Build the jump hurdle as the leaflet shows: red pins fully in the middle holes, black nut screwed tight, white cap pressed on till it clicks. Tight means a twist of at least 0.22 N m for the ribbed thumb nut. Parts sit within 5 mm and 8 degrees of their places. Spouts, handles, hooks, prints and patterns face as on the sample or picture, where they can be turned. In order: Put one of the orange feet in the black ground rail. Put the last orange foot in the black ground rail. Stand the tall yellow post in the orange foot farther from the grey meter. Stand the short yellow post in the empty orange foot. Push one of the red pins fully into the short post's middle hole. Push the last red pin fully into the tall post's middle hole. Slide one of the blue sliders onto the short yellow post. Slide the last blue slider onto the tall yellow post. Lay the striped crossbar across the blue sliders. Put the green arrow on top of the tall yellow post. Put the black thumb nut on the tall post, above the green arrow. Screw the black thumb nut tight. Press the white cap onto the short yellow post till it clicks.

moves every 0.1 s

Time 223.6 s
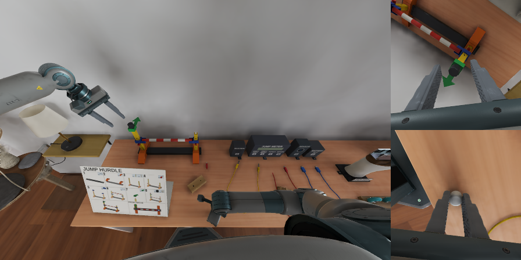C549 R523713278500600500549500587023e608642275 L403617362522595521424530442056e345555274 E491548

R500467529500496500500
R499468545500492500500
R499471557500488500500
R499475565500484500500
R498476568500482500500
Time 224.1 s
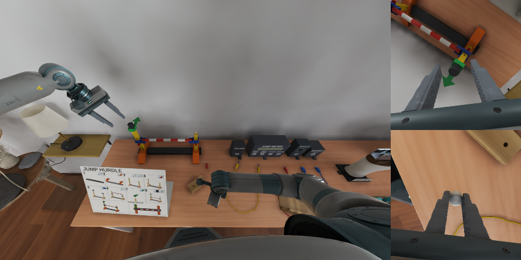C549 R523700297500600500538500592023e607635289 L403618362522595521424530442056e345555274 E491548

R497476567500482500500
R495474567500482500500
R492471565500482500500
R490468563500482500500
R487464561500484500500
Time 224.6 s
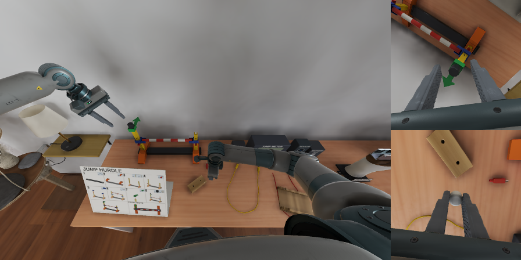C549 R521691322501600500515500599023e603624307 L403617362522595521424530442056e345555274 E491548

R485461558500487500500
R484458556
R482457554
R482455553
R482454552
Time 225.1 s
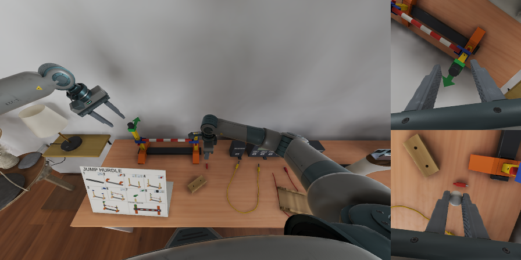C549 R514673348501600499501501600023e594612321 L403617362522595521424530442056e345555274 E491548

R482454552
R481455552
R481459549
R483465544
R486479534
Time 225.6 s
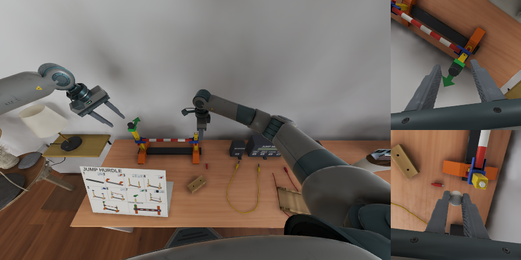C549 R506656369501600499501501600023e581600333 L403617362522595521424530442056e345555274 E491548

R489491524
R493499513
hold
R500500502
hold
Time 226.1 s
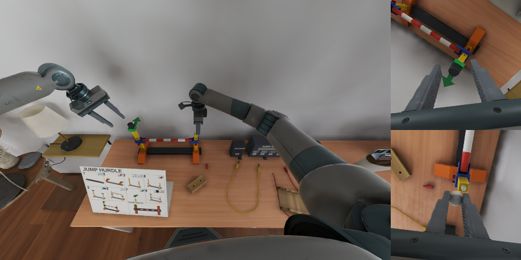C549 R503654376501600500501500600023e576597335 L403617361522595521424530442056e345555273 E491548

hold
hold
R497501503
R493503507
R491505508
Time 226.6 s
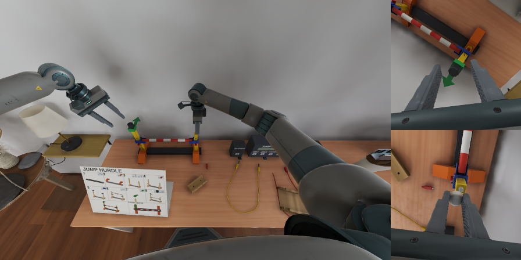C549 R501655378501600499501501600023e575597335 L403617362522595521424530442056e345555274 E491548

R492506507500499501500
R496507504
R499507502
R501507500
R501507499
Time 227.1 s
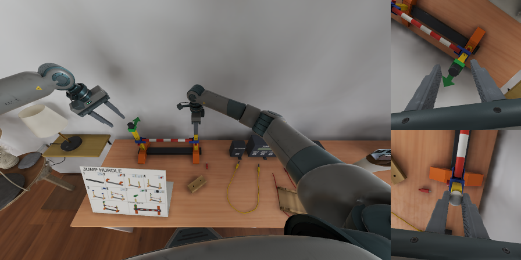C549 R499658379500600499500501600023e572598335 L403617361522595521424530442056e345555273 E491548

R501508499
R501509499
R501510499
R502511499
R502513498
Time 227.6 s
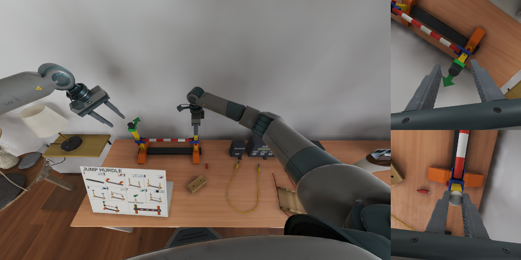C549 R499661380500600500500500600023e572599335 L403617362522595521424530442056e345555274 E491548

R502516498
R502517498
hold
hold
hold
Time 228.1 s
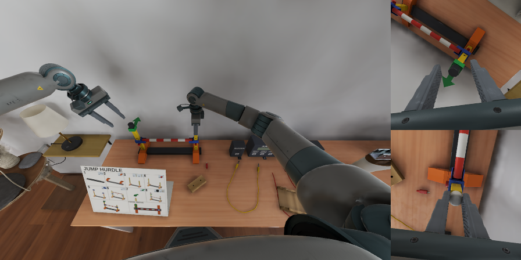C548 R499661381500600500500500600023e571599337 L403618362522595521424530442056e345555275 E491548

hold
hold
R502507497
R502499497
R502495498
R502492498
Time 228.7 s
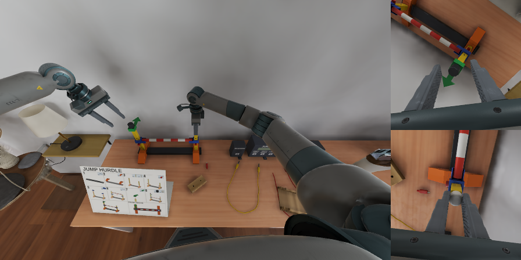C549 R499660380500600500500500600023e572599335 L403618362522595521424530442056e345555274 E491548

hold
hold
hold
hold
hold
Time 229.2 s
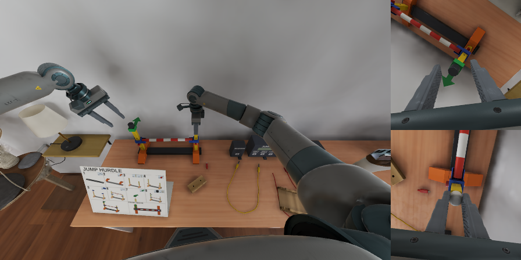C549 R499659379500600500500500600023e573598335 L403617362522595521424530442056e345555274 E491548

R501499499
hold
hold
R501500498
R501502498
R501503498
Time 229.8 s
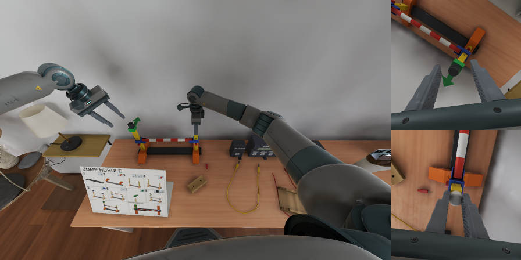C549 R499659379500600500500500600023e572598335 L403617361522595521424530442056e345555273 E491548

R501502498499500500525
hold
hold
hold
hold
hold
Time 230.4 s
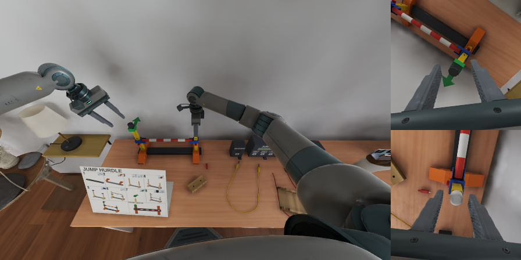C549 R499660379500600499500501600048e572598335 L403617362522595521424530442056e345555273 E491548

R501492499500500500510
R502482498501500500500
R503470495503500501500e505493502
R505462491505500502500
R508457484510500504500
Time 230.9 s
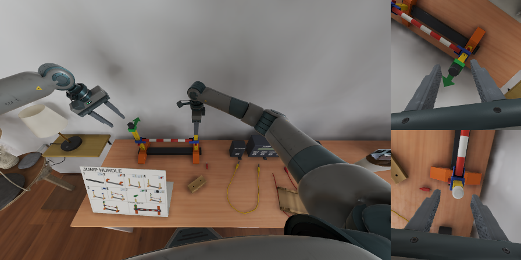C549 R500651378499600503500497600058e574597335 L403618361522595521424530442056e345555273 E491548

R511455479514500506500
R513457474516500508500
R513461473515500508500
R511469477511500505500
R509477482506500503500e518491498
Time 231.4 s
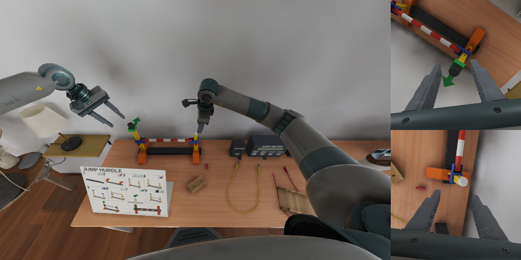C549 R504635368490597523502477597058e589594333 L403617362522595521424530442056e344555274 E491548

R505487489e510490501
R503494494
R501498497500500500500
hold
hold
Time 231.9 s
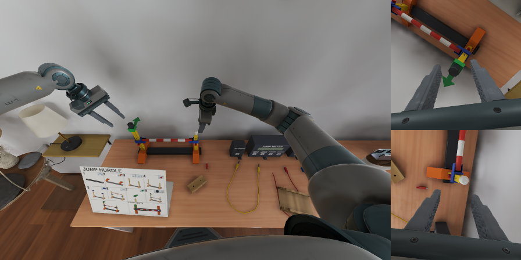C549 R505632366489596525502475597058e592591333 L403617362522595521424530442056e345555274 E491548

hold
hold
hold
hold
hold
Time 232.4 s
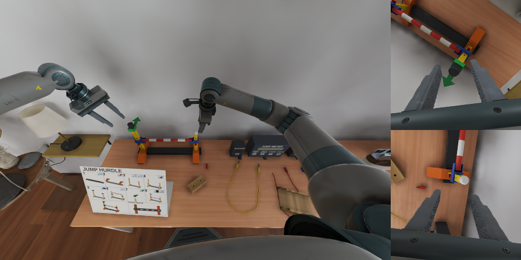C549 R505632366489596525502475597058e592591333 L403617362522595521424530442056e345555274 E491548

done
